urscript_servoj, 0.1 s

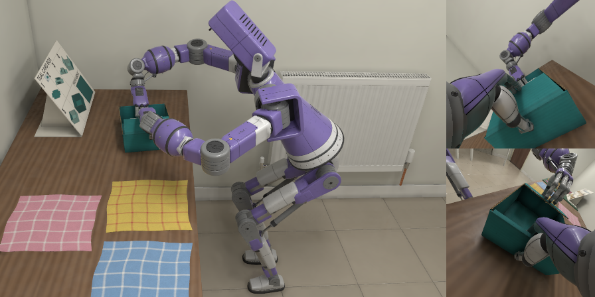R joints -50 139 76 66 134 -74 -83, 586 -190 26, 0 -2 -100, -16 99 -2, 3, tips 15 39 123, 21 57 125, 4 57 123, -13 58 121. L joints 113 46 -79 97 126 -40 -51, 552 12 94, 9 -47 -88, -16 86 -48, 77, tips 15 -1 124, 21 -93 126, 4 -93 125, -13 -93 122. Torso joints 266. Base. Camera 471 1662 1051, -11 -84 -54, -99 9 6
servoj([-0.8722, 2.4213, 1.3300, 1.1547, 2.3328, -1.2958, -1.4540]) # right
rq_move(246) # right
set_thumb([0.015, 0.039, 0.123]) # right
set_index([0.021, 0.057, 0.125]) # right
set_middle([0.004, 0.057, 0.123]) # right
set_ring([-0.013, 0.058, 0.121]) # right
servoj([1.9739, 0.8032, -1.3735, 1.6897, 2.2068, -0.6971, -0.8940]) # left
rq_move(50) # left
set_thumb([0.015, -0.001, 0.124]) # left
set_index([0.021, -0.093, 0.126]) # left
set_middle([0.004, -0.093, 0.125]) # left
set_ring([-0.013, -0.093, 0.122]) # left
set_torso([0.266])
set_base([0.000, 0.000, 0.0000])

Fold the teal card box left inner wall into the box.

servoj([-0.8770, 2.4236, 1.3286, 1.1523, 2.3325, -1.2942, -1.4562]) # right
rq_move(255) # right
set_thumb([0.015, 0.065, 0.111]) # right
set_index([0.020, 0.041, 0.118]) # right
set_middle([0.005, 0.048, 0.119]) # right
set_ring([-0.012, 0.055, 0.120]) # right
servoj([2.0472, 0.7729, -1.4439, 1.6665, 2.1500, -0.7405, -0.8201]) # left
rq_move(87) # left
set_thumb([0.015, -0.007, 0.124]) # left
set_index([0.021, -0.084, 0.126]) # left
set_middle([0.004, -0.084, 0.125]) # left
set_ring([-0.013, -0.084, 0.122]) # left
set_base([0.000, 0.000, 0.0002])
